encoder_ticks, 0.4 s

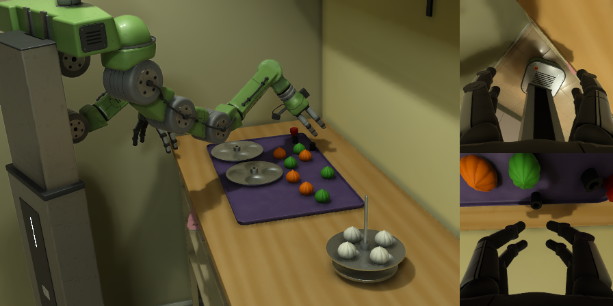R joints -11 43 5 64 126 100 95, 765 -158 938, 53 -28 -80, 47 88 0, 33, tips 19 -25 147, 18 24 147, -18 24 147, -18 -24 147. L joints -1 -59 90 86 110 160 -142, 344 194 901, 0 0 -100, 31 -95 0, 126, tips 18 74 147, 18 -74 147, -18 -74 147, -18 74 147. Torso joints 673. Base. Camera -632 -1531 1663, 55 74 -38, 78 -62 -6
1919,2542,2109,2781,3486,3191,3128,33,19,-25,147,18,24,147,-18,24,147,-18,-24,147,2038,1379,3071,3024,3294,3867,435,126,18,74,147,18,-74,147,-18,-74,147,-18,74,147,673,0,0,2048

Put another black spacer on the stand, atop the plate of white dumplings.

1918,2534,2079,2759,3514,3119,3183,33,19,-25,147,18,24,147,-18,25,147,-18,-25,147,2038,1379,3071,3024,3294,3867,435,126,18,74,147,18,-74,147,-18,-74,147,-18,74,147,673,0,0,2048
